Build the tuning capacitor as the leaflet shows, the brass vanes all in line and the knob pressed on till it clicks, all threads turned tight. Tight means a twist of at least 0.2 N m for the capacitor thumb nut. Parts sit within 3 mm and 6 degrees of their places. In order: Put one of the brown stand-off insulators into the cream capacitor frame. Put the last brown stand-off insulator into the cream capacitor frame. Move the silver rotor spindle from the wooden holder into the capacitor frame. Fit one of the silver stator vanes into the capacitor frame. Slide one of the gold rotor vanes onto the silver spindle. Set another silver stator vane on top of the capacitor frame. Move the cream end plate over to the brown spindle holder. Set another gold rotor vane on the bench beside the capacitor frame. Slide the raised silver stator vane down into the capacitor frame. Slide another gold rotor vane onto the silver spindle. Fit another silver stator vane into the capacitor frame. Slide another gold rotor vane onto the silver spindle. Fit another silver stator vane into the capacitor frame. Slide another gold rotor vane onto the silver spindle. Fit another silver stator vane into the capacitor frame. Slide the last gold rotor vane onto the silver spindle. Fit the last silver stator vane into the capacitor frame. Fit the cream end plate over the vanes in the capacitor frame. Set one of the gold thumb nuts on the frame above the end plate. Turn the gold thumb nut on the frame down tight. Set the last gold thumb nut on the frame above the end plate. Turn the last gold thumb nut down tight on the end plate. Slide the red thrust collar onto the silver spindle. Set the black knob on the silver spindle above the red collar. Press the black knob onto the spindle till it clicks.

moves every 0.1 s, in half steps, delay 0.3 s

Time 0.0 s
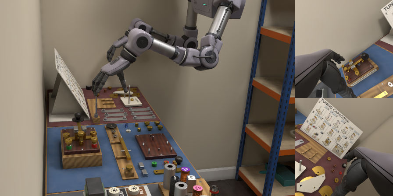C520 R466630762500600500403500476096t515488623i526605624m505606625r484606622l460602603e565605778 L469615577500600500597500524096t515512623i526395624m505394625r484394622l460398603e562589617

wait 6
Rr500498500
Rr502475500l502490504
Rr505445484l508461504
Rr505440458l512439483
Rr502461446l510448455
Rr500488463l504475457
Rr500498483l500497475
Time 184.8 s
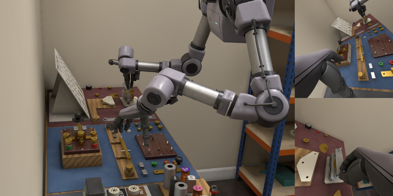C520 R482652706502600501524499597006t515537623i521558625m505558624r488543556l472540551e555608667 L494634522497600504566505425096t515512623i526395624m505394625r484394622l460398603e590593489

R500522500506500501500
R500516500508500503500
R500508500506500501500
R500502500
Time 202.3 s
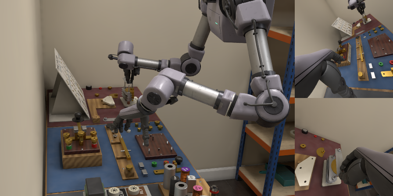C520 R482644706501600505527495596006t515538623i522559624m505558624r488543556l472540551e554608666 L494634522497600504566505425096t515512623i526395624m505394625r484394622l460398603e590593489

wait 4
R502506498502496500500
R502514498504490502500
R502518498
R500518500
R498510500
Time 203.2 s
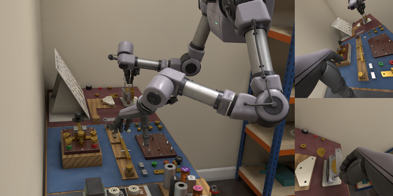C520 R482645706501600506526494596006t515538623i522559624m505558624r488543556l472540551e555608666 L494634522497600504566505425096t515512623i526395624m505394625r484394622l460398603e590593489

hold
Rt503521491i499487495
R500500500
hold
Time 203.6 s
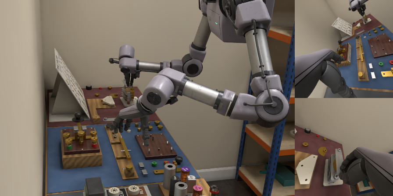C520 R482648706500600507523493597006t515538623i522559624m505558624r488543556l472540551e556609665 L494634522497600504566505425096t515512623i526395624m505394625r484394622l460398603e590593489

hold
R500504502496498498500
R500508502492496497500
R500510502494500499500
R498510500498506500500
R500510498500504500500
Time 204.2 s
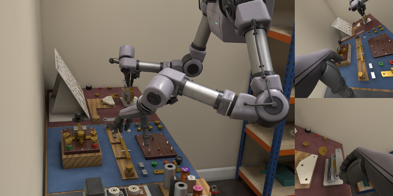C520 R482649706501600506523494597006t515538623i521559624m505558624r488543556l472540551e557609665 L494634522497600504566505425096t515512623i526395624m505394625r484394622l460398603e590593489

R500508500502498500500
R500506500
hold
hold
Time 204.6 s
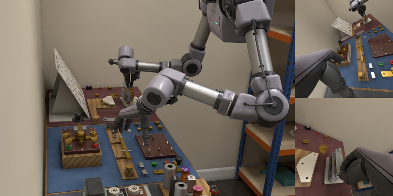C520 R482651706502600503524497597006t515538623i521559624m505558624r488543556l472540551e556608666 L494634522497600504566505425096t515512623i526395624m505394625r484394622l460398603e590593489

R500510498502500502500
R500520498504500502500
R500522498506500501500
R500520498506500501500
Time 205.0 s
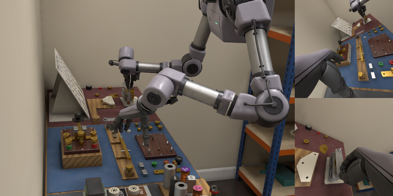C520 R482652706502600504523496597006t515538623i521559624m505558624r488543556l472540551e556609665 L494634522497600504566505425096t515512623i526395624m505394625r484394622l460398603e590593489

R500512500504500502500
R500504500
hold
hold
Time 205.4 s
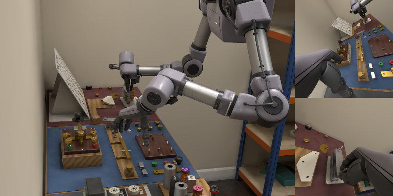C520 R482656705500600508523492597006t515538623i521559624m505558624r488543556l472540551e557609663 L494634522497600504566505425096t515512623i526395624m505394625r484394622l460398603e590593489

hold
R500498500t502517493i499489496m500491496
Rt501507498i500495499m500496499
R500498500t500499500i500501500m500501500
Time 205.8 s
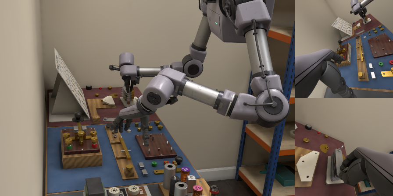C520 R482657705500600508523492597006t515538623i521559624m505558624r488543556l472540551e557609663 L494634522497600504566505425096t515512623i526395624m505394625r484394622l460398603e590593489

hold
hold
Rt500500499i500501500m500501500
Rt500498500i500502500m500502500
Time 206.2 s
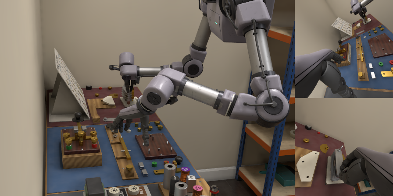C520 R482656705500600508523492597008t515536623i522559625m505559624r488543556l472540551e557609663 L494634522497600504566505425096t515512623i526395624m505394625r484394622l460398603e590593489

Rt500496500i500504500m500504500
hold
Rt500496500r500499503l500499502
R500490500t500495501i500503500m500503501r500499505l501498505
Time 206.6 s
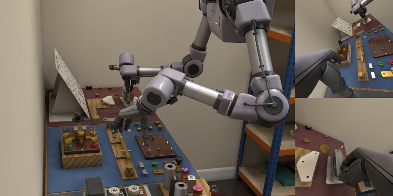C520 R482656705500600508523492597011t515535623i522561625m505561624r488543556l472540551e557609663 L494634522497600504566505425096t515512623i526395624m505394625r484394622l460398603e590593489

R500464500t500492501i501506500m500507501r500499506l501498506
R493446507500492500500t500490502i501509501m500510501r500499506l500498506
R474448520500472500500t500488501i501511501m500511501r500499505
R458462532500454498500t500490500i501509500m500510500r500499504l500500503
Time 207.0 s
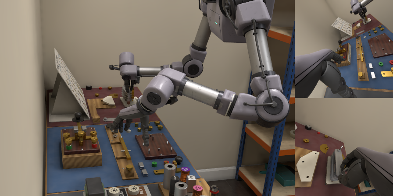C520 R482656705500600508523492597019t515530623i522565625m505564624r488542558l472539553e557609663 L494634522497600504566505425096t515512623i526395624m505394625r484394622l460398603e590593489

R451480538500442498500m500506500
R447496541498438500500i500503500l500500501
R449502542498438500500
R453506544500436500500
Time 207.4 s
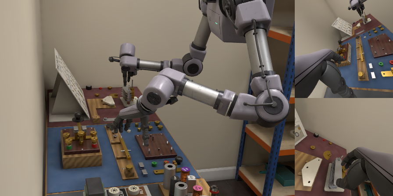C520 R477645709499600508504492600044t515518625i523577626m505576626r489541565l473537559e557608668 L494634522497600504566505425096t515512623i526395624m505394625r484394622l460398603e590593489

R460514547500436500500
R470522553498438500500
R479530556498436500500
R487538559500438500500
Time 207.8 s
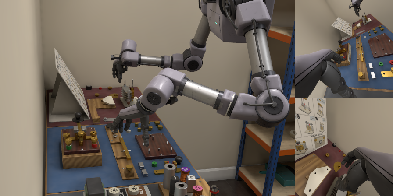C520 R465645718497600506457493590049t515515624i523580626m505579625r489540566l473538560e559605681 L494634522497600504566505425096t515512623i526395624m505394625r484394622l460398603e590593489

R497550562498438500500
R506556568498438500500
R511552565500446502500
R513550559500452502500
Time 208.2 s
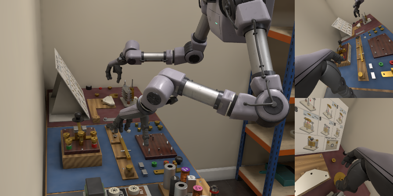C520 R460651730496600504421494561049t515515624i523580626m505579625r489540566l473538560e562599695 L494634522497600504566505425096t515512623i526395624m505394625r484394622l460398603e590593489

R512542549500458500500
R507532542500466500500
R504518522500482500500
hold
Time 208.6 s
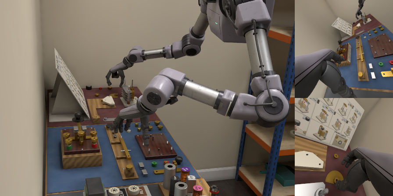C520 R462663744495600501403495522049t515515624i523580626m505579625r489540566l473538560e558592705 L494634522497600504566505425096t515512623i526395624m505394625r484394622l460398603e590593489

hold
hold
hold
hold
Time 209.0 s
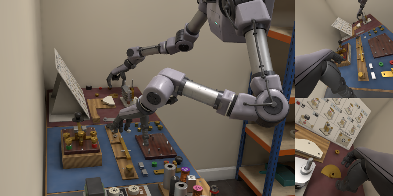C520 R463667749494600500400494507049t515515624i523580626m505579625r489540566l473538560e551588707 L494634522497600504566505425096t515512623i526395624m505394625r484394622l460398603e590593489

R500500500
hold
R500502498t500502500i500498500m500498500
R501518488t500506500i499495500m500495500
R500538478t500509500i499491500m500491500
R498546480t500511500i499490500m500489500
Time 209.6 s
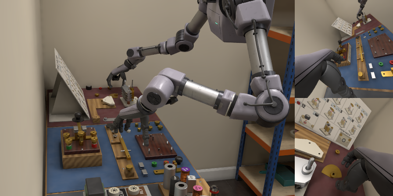C520 R463668749495600500400495507049t515515624i523580626m505579625r489540566l473538560e551588707 L494634522497600504566505425096t515512623i526395624m505394625r484394622l460398603e590593489

R499540490t500510500i499489500m500489500
R500524498t500509501i499489500m500489500
R500508500500502500500t500508501i499494500m500495500
Rt500503500i499495500m500495500
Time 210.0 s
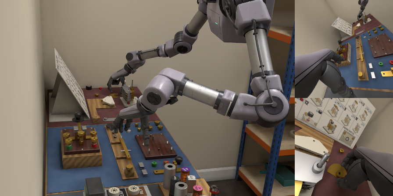C520 R463674746495600500400495507033t515523624i523571626m505571625r489540566l473538560e547590703 L494634521497600504566505425096t515512623i526395624m505394625r484394622l460398603e590593489

R502504498t500503499m500499499
Rt501511496i499493498m500494498r500500499l500500499
Rt502520493i499489496m500491496r500500497l500500497
Rt502523492i499488496m500490496
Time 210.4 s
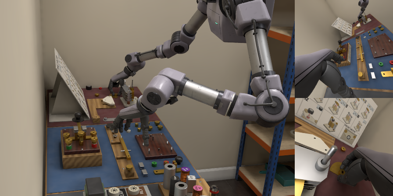C520 R463677746495600500400495508017t515530625i522562626m505562626r489540566l473538560e545590702 L494634522497600504566505425096t515512623i526395624m505394625r484394622l460398603e590593489

Rr500500497
Rr500500497l500500498
Rt502520493i499490496m500492496l500500498
R502498498t502518494i499491497m500493497r500500497l500500498
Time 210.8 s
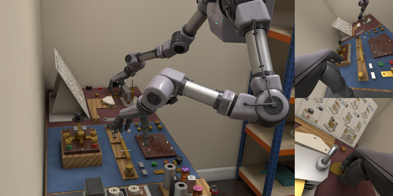C520 R463677746494600500400494508012t515532624i522560625m505559625r489540563l473538557e545590702 L494634522497600504566505425096t515512623i526395624m505394625r484394622l460398603e590593489

R502474498t502516495i499492497m500494497r500501497l500500498
R502444500m500494498l500501498
R508416497t502515496i499493498r500501497l500501498
R511398489t502514496m500494498r500501498l500501498
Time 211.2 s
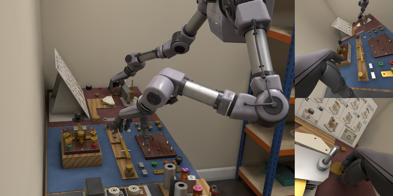C520 R463677745494600500400494508012t515532624i522560625m505559625r489540560l473538555e545590702 L494634522497600504566505425096t515512623i526395624m505394625r484394622l460398603e590593489

R518394478500498500500
R524400472t501512496m500494497r500501499l500501499
R528416470t501511497i499493498m500495498l500501499
R529438467498498500500t501510497i500494498
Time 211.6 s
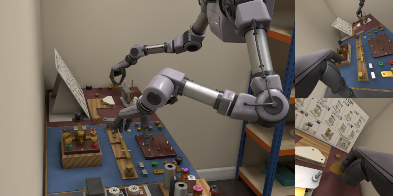C520 R465657744495600501400495508012t515532624i522560626m505560625r488542557l473539552e561588710 L494634522497600504566505425096t515512623i526395624m505394625r484394622l460398603e590593489

R541448457t501509497m500496498l500501499
R552458446500498500500
R555484437498496500500
R553510437t501513497i499493498m500495498
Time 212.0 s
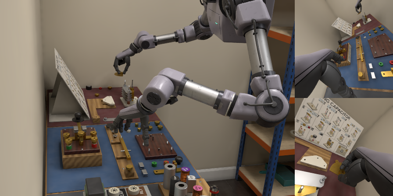C520 R470641738495600501400494506013t515532624i522560626m505559625r488543556l472540551e575575722 L494634522497600504566505425096t515512623i526395624m505394625r484394622l460398603e590593489

R544520448t502517495i499491497m500493497
R529522467t502518495
R517516483t502516495
R509508491500498500500t502514496i499492497
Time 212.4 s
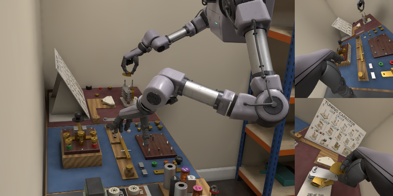C520 R483638723494600501400494504013t515532624i522560626m505559625r488543556l472540551e585560730 L494634522497600504566505425096t515512623i526395624m505394625r484394622l460398603e590593489

R504504498t501513496m500494498
Rt501512496i499493497m500495498
Rt501511497
Ri499494498
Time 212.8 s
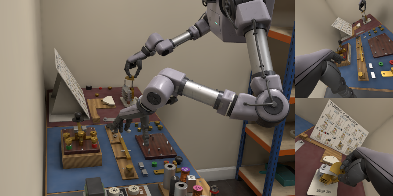C520 R487641719494600501400494504012t515532624i522560626m505559625r488543556l472540551e589563727 L494634522497600504566505425096t515512623i526395624m505394625r484394622l460398603e590593489

Rt502513497i499493498
Rt502514496i499492498m500494498
hold
Rt501512496
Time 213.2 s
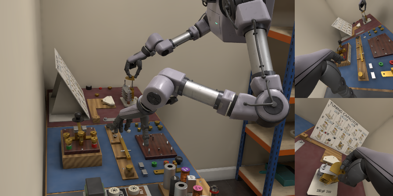C520 R486641719494600501400494504013t515532624i522560625m505559625r488543556l472540551e589564727 L494634522497600504566505425096t515512623i526395624m505394625r484394622l460398603e590593489

Rt501510497i499493498m500495498
Rt501508498i500494498m500496498
Rt501507498i500495498m500497498
R500502500498504498500i500496498r500500501l500500501
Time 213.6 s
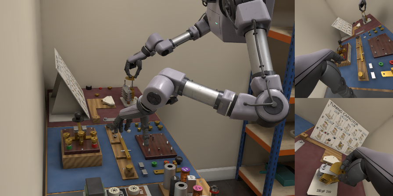C520 R486641719494600501400494504012t515532625i522560626m505559625r488543556l472540551e589564727 L494634522497600504566505425096t515512623i526395624m505394625r484394622l460398603e590593489

R498506500496508496500m500498499
R498512500t501510497i500495498m500497499
R500514500t501515496i499492498m500494498
R500510500t501518494i499490497m500492497
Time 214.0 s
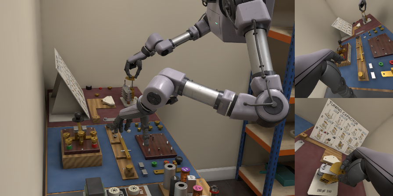C520 R487641719495600500400495505013t515531625i522560625m505559625r488543556l472540551e589564727 L494634522497600504566505425096t515512623i526395624m505394625r484394622l460398603e590593489

Rt502518494i499489497r500500499
Rt502516495i499490497l500500499
Rt502515496i499491497m500493497
Rt502513496i499492497m500494497
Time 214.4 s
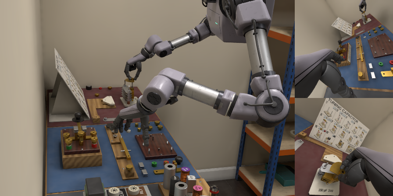C520 R486644719496600499400496507012t515533624i522560625m505560625r488543557l472540552e590569724 L494634522497600504566505425096t515512623i526395624m505394625r484394622l460398603e590593489

Rt501512496
R500508500t501510497i500494498m500496498
R500520500t501509497
R500530498t501511497
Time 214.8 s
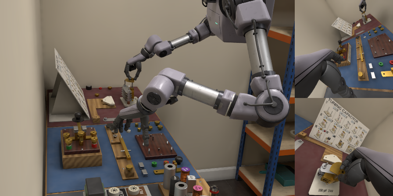C520 R486644719496600499400496507012t515532624i522560625m505559625r488543556l472540551e590569724 L494634522497600504566505425096t515512623i526395624m505394625r484394622l460398603e590593489

R500532498t501513496i499493498m500495498
R500530500t502514496m500494498
R500522500t502515495i499492497
R500514500t502515496
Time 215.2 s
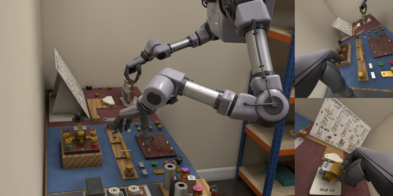C520 R486649719496600499400496507013t515532624i522560625m505559625r488543556l472540551e590574720 L494634522497600504566505425096t515512623i526395624m505394625r484394622l460398603e590593489

Rt501513496
hold
hold
R500508500
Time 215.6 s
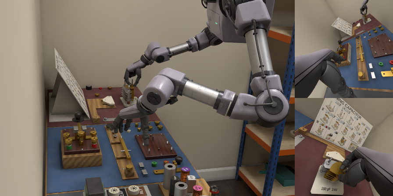C520 R486653719496600499400496507012t515532624i522560625m505559625r488543556l472540551e590580716 L494634522497600504566505425096t515512623i526395624m505394625r484394622l460398603e590593489

R500514500
R500510500
hold
hold
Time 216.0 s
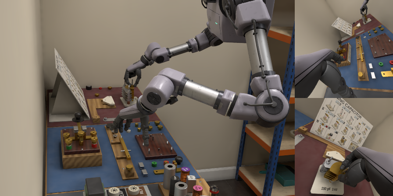C520 R486654719496600499400496507012t515532624i522560625m505559625r488543556l472540551e590581715 L494634522497600504566505425096t515512623i526395624m505394625r484394622l460398603e590593489

hold
Rt502510497i500494498m500496498
R500498500t501503499i500498499m500499499
Rt500499500i500501500m500501500
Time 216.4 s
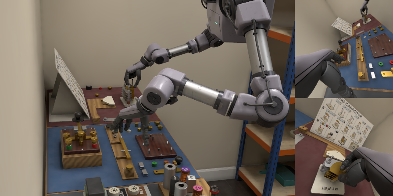C520 R486655719496600499400496507012t515532624i522560625m505559625r488543556l472540551e590582714 L494634522497600504566505425096t515512623i526395624m505394625r484394622l460398603e590593489

hold
Rt500499500i500501500m500501500
Ri500501500m500501500
Rt500497500i500503500m500503500
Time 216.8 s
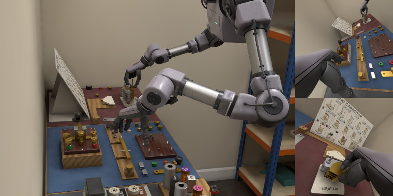C520 R486655719496600499400496507014t515531624i522561625m505560625r488543556l472540551e590582714 L494634522497600504566505425096t515512623i526395624m505394625r484394622l460398603e590593489

Rt500494500i501507500m500508500r500499503l500499502
Rr500498506l500499504
Rt500501500i500501500m500501500r500497507l500499504
R500480502t500500499i500501500m500501500r500499506l500499505
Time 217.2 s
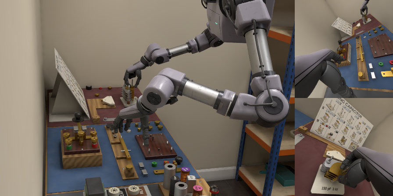C520 R486655719496600499400496507019t515528624i522563625m505562625r488543556l472540551e590582714 L494634522497600504566505425096t515512623i526395624m505394625r484394622l460398603e590593489

R500450500t500497500i500504500m500504500r500500504l500499504
R499432488500502500500t500492500i501509500m500509500r500500503l500499504
R498426470500504500500t500492500i501508500m500508500
R496460448500506500500
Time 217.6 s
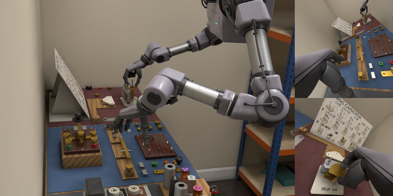C520 R486651719496600499400496507026t515526624i522567625m505567625r489540564l473539556e590580716 L494634521497600504566505425096t515512623i526395624m505394625r484394622l460398603e590593489

R492508430500508500500
R491542416500510502500
R491548416500510502500
R491548420500508500500
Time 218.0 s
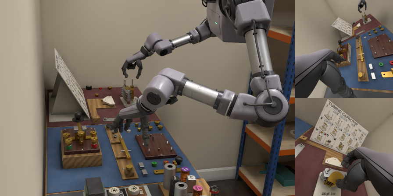C520 R486640714496600500401496510042t515518624i523576625m505576625r489540566l473538559e590571723 L494634522497600504566505425096t515512623i526395624m505394625r484394622l460398603e590593489

R492546424500508500500
R492548422500510500500
R492550422502510500500
R492550422502510500500
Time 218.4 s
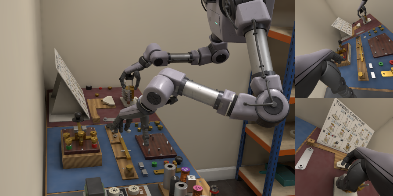C520 R484650694495600500402495518043t515518624i523576625m505576625r489540566l473538559e592598694 L494634522497600504566505425096t515512623i526395624m505394625r484394622l460398603e590593489

R492548422500508500500
R492542432500508500500
R493536444500506500500
R497522466500504500500
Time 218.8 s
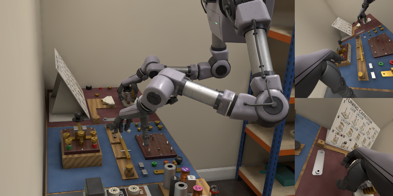C520 R482661677495600501403495525043t515518624i523576625m505576625r489540566l473538559e589609665 L494634522497600504566505425096t515512623i526395624m505394625r484394622l460398603e590593490

R499508488
hold
hold
hold
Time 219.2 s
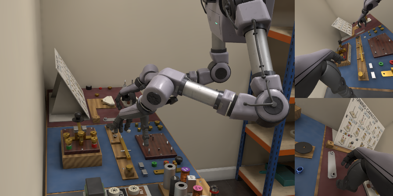C520 R481668666495600502405495529043t515518624i523576625m505576625r489540566l473538559e586610649 L494634521497600504566505425096t515512623i526395624m505394625r484394622l460398603e590593489

R499518490i500499500m500499500
R497538482t500504500i500496500m500496500
R497544484t500507500i499492500m500492500
R497540492t500510500i499490500m500490500
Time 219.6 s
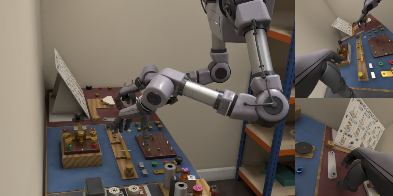C520 R480668666495600501405495529043t515518624i523576625m505576625r489540566l473538559e586610649 L494634522497600504566505425096t515512623i526395624m505394625r484394622l460398603e590593489

R500524498t500511500i499489500m500489500
Rt500510500i499489500m500489500
Rt500509500i499494500m500495500
Rt500502501i499494500m500495500
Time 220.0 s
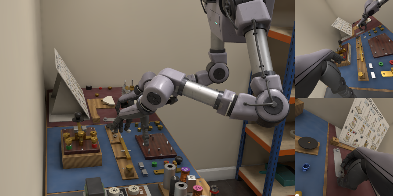C520 R480677664495600501405495529027t515525624i522567625m505567625r489540566l473538559e583610647 L494634522497600504566505425096t515512623i526395624m505394625r484394622l460398603e590593489

R502504500t500502499i500497499m500498499
Rt501512496i499492497m500493497r500500498l500500499
Rt503522491i499488495m500490495r500500497l500500497
R502502500t503524490i499488495m500490495
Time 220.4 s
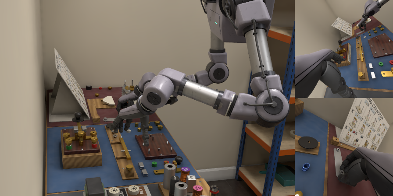C520 R480677663495600501405495529012t515532625i522560626m505559625r489540566l473538559e583610647 L494634522497600504566505425096t515512623i526395624m505394625r484394622l460398603e590593489

Rt503524490i499486495m500490495r500500497
Rr500500497l500500498
R500498500m500490495l500500498
R502474504500502500500r500500497l500500498
